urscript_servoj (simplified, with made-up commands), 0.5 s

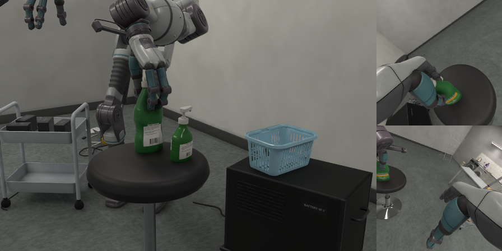R joints 81 26 -64 113 29 -98 67, 692 33 953, 0 0 -100, 100 0 0, 119, tips 21 -14 152, 30 130 154, 6 130 155. L joints 62 22 -15 69 -5 -82 58, 888 442 776, 1 0 -100, -58 -81 -1, 39, tips 22 -28 153, 30 -87 155, 6 -88 154. Torso joints 466. Camera 1914 881 1045, -91 -29 -29, -31 95 0
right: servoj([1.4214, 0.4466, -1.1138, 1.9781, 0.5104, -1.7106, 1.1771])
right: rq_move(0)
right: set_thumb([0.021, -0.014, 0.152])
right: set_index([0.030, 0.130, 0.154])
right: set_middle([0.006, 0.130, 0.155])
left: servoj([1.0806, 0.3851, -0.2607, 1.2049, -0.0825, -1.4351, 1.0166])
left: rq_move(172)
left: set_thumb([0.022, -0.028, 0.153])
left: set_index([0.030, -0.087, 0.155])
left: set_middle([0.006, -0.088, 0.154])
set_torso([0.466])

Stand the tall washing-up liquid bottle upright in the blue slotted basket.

right: servoj([1.4213, 0.4466, -1.1144, 1.9814, 0.5093, -1.7133, 1.1790])
left: servoj([1.0163, 0.4468, -0.2228, 1.3594, -0.0212, -1.4934, 0.9472])
left: rq_move(208)
left: set_thumb([0.024, -0.049, 0.148])
left: set_index([0.030, -0.070, 0.150])
left: set_middle([0.006, -0.081, 0.152])
